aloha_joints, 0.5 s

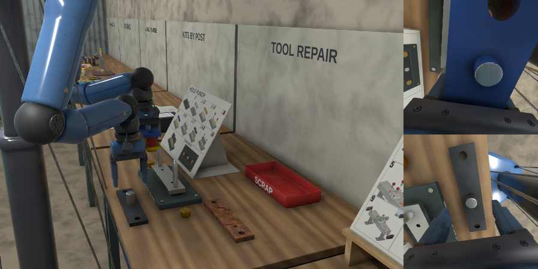R joints -46 -38 128 0 -90 -44, 168 -128 91, 0 0 -100, -100 1 0, 76. L joints -45 -16 124 0 -109 134, 259 42 143, 0 1 -100, -100 0 0, 58. Torso joints 838. Base. Camera -29 -1217 569, 35 89 -29, 93 -37 0
[-0.779, -0.277, 2.164, -0.007, -1.895, 2.345, 0.62, -0.799, -0.660, 2.227, -0.004, -1.569, -0.760, 0.81, 0.838, 0.000, 0.000, 0.000]

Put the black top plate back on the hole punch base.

[-0.831, -0.027, 1.950, -0.004, -1.921, 2.395, 0.52, -0.815, -0.663, 2.193, -0.004, -1.530, -0.743, 0.81, 0.839, 0.000, 0.000, 0.000]
